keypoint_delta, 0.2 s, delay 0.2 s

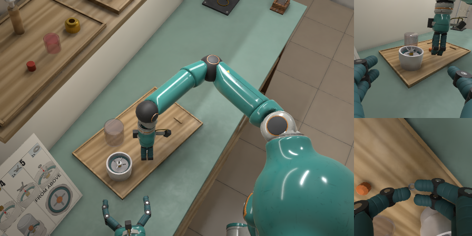R -1 1280 737, 1 100 -5, 11 -5 -99, 4, tips 0 -12 130, 12 10 131, -12 8 130. L -55 1205 507, -18 17 97, 98 -1 18, 108, tips 0 63 145, 12 -62 147, -12 -62 147. Base. Camera 1321, 7 82 57, 100 -9 0

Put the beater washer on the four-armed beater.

R448445464500500496499501505t500502499i500498499m500501500 L500500500t500499500i500499500m500499500 B500500500
